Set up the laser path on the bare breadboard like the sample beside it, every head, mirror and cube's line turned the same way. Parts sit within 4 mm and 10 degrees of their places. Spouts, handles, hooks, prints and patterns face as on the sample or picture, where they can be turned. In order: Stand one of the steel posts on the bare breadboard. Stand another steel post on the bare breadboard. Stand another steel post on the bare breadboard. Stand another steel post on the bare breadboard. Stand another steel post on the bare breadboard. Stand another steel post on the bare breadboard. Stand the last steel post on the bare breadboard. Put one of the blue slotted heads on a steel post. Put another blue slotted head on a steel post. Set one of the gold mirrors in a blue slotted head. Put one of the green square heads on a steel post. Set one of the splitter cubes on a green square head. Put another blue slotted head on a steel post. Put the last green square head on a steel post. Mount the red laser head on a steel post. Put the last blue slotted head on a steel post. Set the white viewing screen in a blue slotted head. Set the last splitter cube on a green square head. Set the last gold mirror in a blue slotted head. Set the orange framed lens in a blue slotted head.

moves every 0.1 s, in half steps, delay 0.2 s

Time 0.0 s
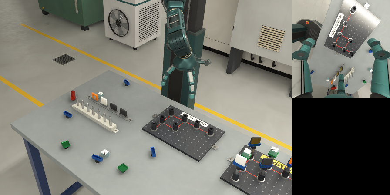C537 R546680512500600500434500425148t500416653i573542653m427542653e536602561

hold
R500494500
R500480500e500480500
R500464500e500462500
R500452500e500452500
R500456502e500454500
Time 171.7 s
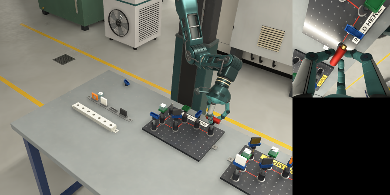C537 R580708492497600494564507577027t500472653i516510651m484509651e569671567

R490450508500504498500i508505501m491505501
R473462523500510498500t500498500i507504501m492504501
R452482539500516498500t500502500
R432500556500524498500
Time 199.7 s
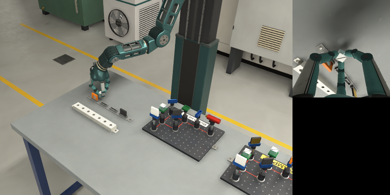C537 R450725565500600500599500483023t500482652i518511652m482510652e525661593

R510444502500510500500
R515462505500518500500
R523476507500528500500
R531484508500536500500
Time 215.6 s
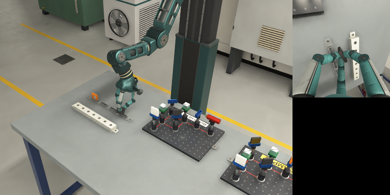C537 R479715518476594476406471481008t500488651i513507653m491505652e521655576

R499494496498468520500
R498494498500466520500
R500492498500466520500
R500492500502466519500
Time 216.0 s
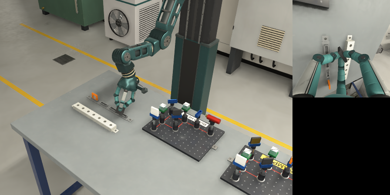C537 R478714517469590468419458460008t500488651i513507653m491505652e525657578

R500492502505466517500
R500494502505466517500
R501494504507466518500
R503494507509466516500
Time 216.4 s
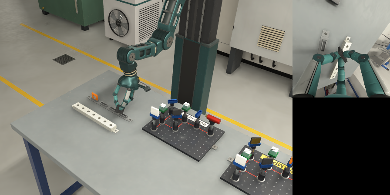C537 R478712517467586461437449441008t500488651i513507653m491505652e528658580

R503492507509466516500
R502494509509466514500
R504494509511466514500
R504492509513466515500
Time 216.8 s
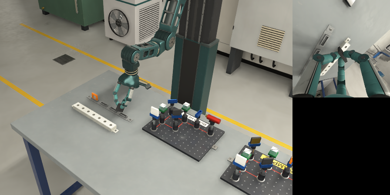C537 R479711518467585458461448424008t500488651i513507653m491505652e531659581

R504492511513466515500
R506494511514468513500
R508494512516468511500
R508492514516466511500
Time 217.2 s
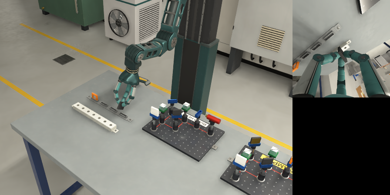C537 R480709521469586459486453413008t500488651i513507653m491505652e533660582

R508492514516466511500
R509492514518468510500
R511492514518468510500
R513492517519468508500
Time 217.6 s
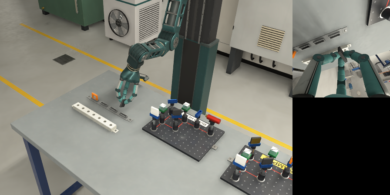C537 R482708523472588462511464407008t500488651i513507653m491505652e535661584

R515490517519468508500
R517490518521468506500
R519492516522466504500
R522490514520466504500
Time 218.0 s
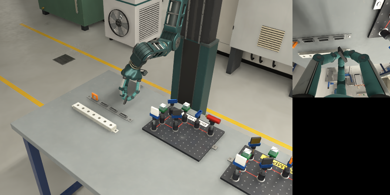C537 R485706527475592469535478409008t500488651i513507653m491505652e538662585

R524490515520468504500
R528490514520468502500
R530490512520466500500
R533490510518466500500
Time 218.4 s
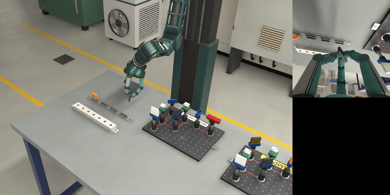C537 R490704531480595477557492418008t500488651i513507653m491505652e540663587

R535492509519466498500
R537492507519466498500
R539492508517466495500
R542492506515466495500
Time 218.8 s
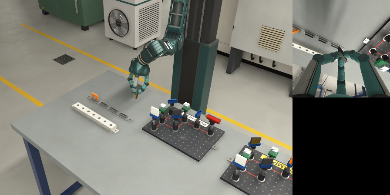C537 R497702533485598486575502434008t500488651i513507653m491505652e543663588

R544492503516464493500
R547492501514464492500
R547494501514464492500
R547494501512464492500
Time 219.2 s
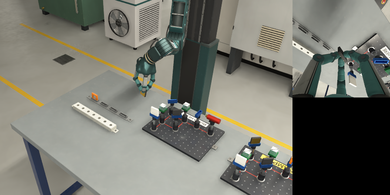C537 R507700534492600495590505456008t500488651i513507653m491505652e545664590

R545494499512464490500
R544492496510464492500
R540492492507464493500
R538494485505462495500
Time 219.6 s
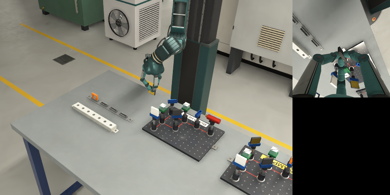C537 R516699534498600502598502482008t500488651i513507653m491505652e547664591

R534494480503462496500
R533492478500462498500
R533492478498462498500
R535496478500460498500
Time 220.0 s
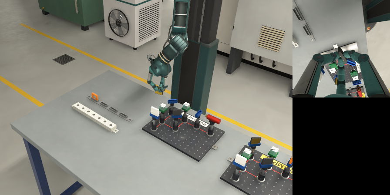C537 R524697531499600505600500510008t500488651i513507653m491505652e549664591

R537498479500460498500
R537500479500462498500
R536500481500464498500
R534502484500470498500
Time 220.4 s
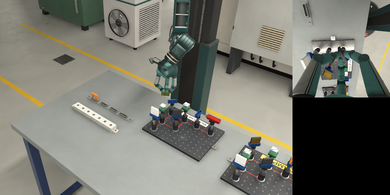C537 R532697526499600505593499537008t500488651i513507653m491505652e550664591

R527504487498476498500
R520508492498482498500
R511514496500488498500
R507512497
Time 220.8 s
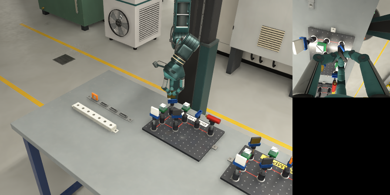C537 R538698523499600505584498554008t500488651i513507653m491505652e551665591

hold
hold
hold
R500502500502500500500
R500504500506502503500
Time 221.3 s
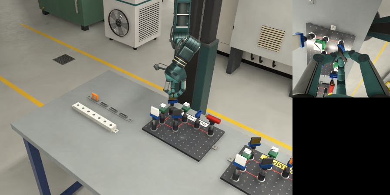C537 R539699523500600505583497556008t500488651i513507653m491505652e551665592

R500508500507504505500
R500512500
R500512500
R500512502
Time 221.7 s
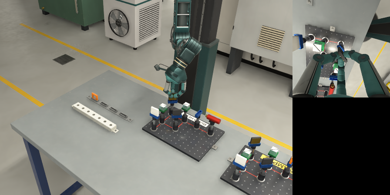C537 R539701523497600509584497555008t500488651i513507653m491505652e552664590

R500510502
R500512500
R500510500
hold
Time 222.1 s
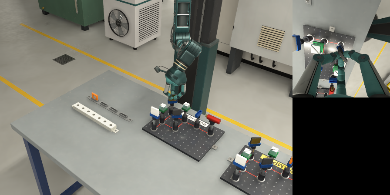C537 R539703523497600509584497555008t500488651i513507653m491505652e552664591

hold
R500500500t500501499i493496497m503498498
Rt500496500i498499498m498501499
R500498500t500491501i504502499m491505501
R500496500t500490502i506504500m490506501
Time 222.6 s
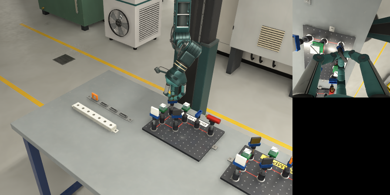C537 R539704523497600509584497555009t500488651i513508653m491505651e552664591

R500482500t500492501i507504500m490506501
R498468502t500497500i504502500m495503500
R491456502m498501500
R480456506500504500500
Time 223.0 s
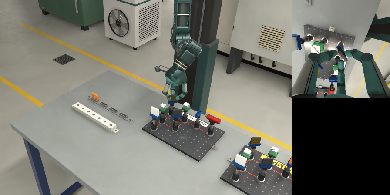C537 R539700523497600509584498555028t500477652i519511652m481511652e552664590

R455472514500510500500
R428492523498516500500
R406508531498520502500
R395518535498522502500
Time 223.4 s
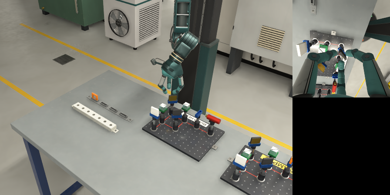C537 R530694526498600508587498549028t500478652i519511652m480511652e550664590

R391522538498524502500
R393524536496524501500
R393524536495524503500
R393524536497524504500
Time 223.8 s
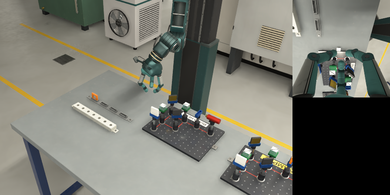C537 R507699533499600506594499534028t500478652i519511652m480511652e546665593

R393522536498524502500
R393522536498524502500
R393524536498524502500
R393524538497524504500
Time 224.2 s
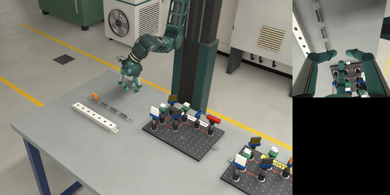C537 R485704541500600504599499517028t500478652i519511652m480511652e540664592

R395524539497524504500
R395524537498526502500
R397522535496524501500
R404522534498522502500
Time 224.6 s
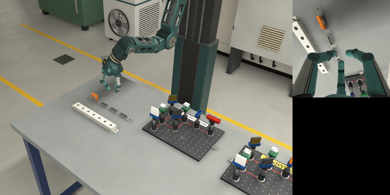C537 R463709549500600502600500499028t500478652i519511652m480511652e530661589

R421518529498520502500
R437514522498516502500
R458508514500510502500
R476504508500506502500
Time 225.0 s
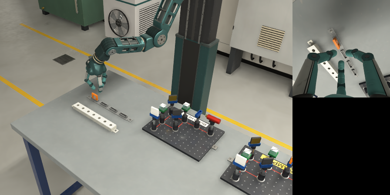C537 R445713555501600500599499484028t500478652i519511652m480511652e518657587

R489506504
R496506501
hold
hold
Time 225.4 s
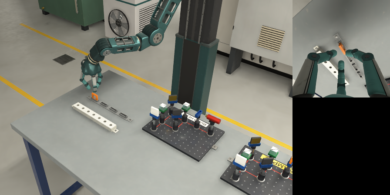C537 R442714556500600500598500481028t500478652i519511652m480511652e516656587

hold
R502512498
R502524498
R502534500
R500538500
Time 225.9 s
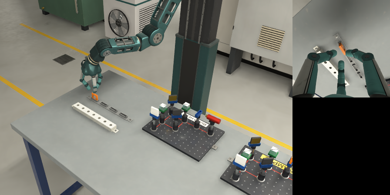C537 R442716556500600500598500482028t500478652i519511652m480511652e516656587

R500534500
R500524500
R500512500
hold
